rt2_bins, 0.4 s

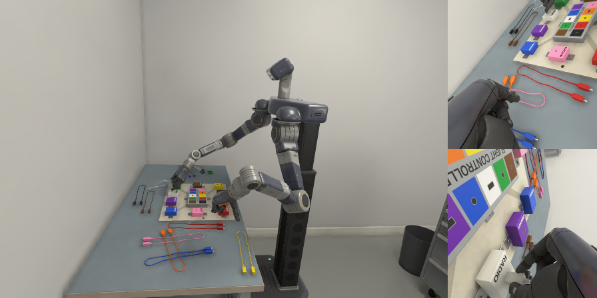R 606 -98 858, 64 3 -77, -1 100 3, 4, tips 15 32 124, 16 59 125, 7 45 62, -10 43 56, -22 41 51. L 357 373 964, -8 -11 -99, -82 57 0, 71, tips 15 12 123, 15 -104 124, 6 -44 74, -10 -40 66, -22 -39 60. Base. Camera 481 1235 1485, -12 -96 -27, -99 11 5

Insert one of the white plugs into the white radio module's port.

0 128 128 129 128 128 128 255 126 115 135 125 141 137 128 128 128 128 128 128 128 129 128 128 128 128 128 128 128 66 128 128 128 128 128 128 128 128 128 128 128 128 128 128 128 128 128 128
